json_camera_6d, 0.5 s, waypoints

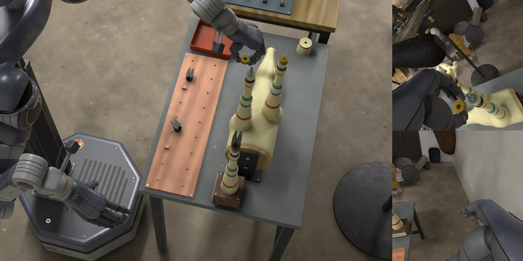R -220 174 1498, 33 10 94, 72 62 -32, 96, tips 15 -12 123, 21 106 124, 4 106 125, -13 107 122, -28 104 102. L 138 -198 1627, -2 47 88, -100 -3 -1, 18, tips 15 -28 124, 23 -59 125, 6 -62 124, -10 -43 56, -22 -42 51. Base. Camera 1847, 1 -47 -88
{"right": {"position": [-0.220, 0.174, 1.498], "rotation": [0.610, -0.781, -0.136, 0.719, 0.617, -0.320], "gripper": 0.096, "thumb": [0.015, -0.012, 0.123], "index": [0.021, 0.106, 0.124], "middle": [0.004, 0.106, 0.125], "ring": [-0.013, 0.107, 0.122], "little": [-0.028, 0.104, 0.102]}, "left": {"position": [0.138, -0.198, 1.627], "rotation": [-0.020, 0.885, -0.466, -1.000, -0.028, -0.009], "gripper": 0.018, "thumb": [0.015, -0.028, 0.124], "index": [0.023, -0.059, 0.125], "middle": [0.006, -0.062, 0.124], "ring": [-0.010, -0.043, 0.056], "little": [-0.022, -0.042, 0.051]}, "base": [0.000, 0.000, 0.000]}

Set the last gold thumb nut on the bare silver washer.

{"right": {"position": [-0.221, 0.174, 1.498], "rotation": [0.609, -0.781, -0.137, 0.719, 0.617, -0.320], "gripper": 0.096, "thumb": [0.015, -0.012, 0.123], "index": [0.021, 0.106, 0.124], "middle": [0.004, 0.106, 0.125], "ring": [-0.013, 0.107, 0.122], "little": [-0.028, 0.104, 0.102]}, "left": {"position": [0.158, -0.184, 1.619], "rotation": [-0.020, 0.883, -0.469, -1.000, -0.023, 0.000], "gripper": 0.003, "thumb": [0.016, -0.042, 0.120], "index": [0.022, -0.052, 0.122], "middle": [0.006, -0.054, 0.121], "ring": [-0.010, -0.044, 0.055], "little": [-0.021, -0.042, 0.051]}, "base": [0.000, 0.000, 0.000]}
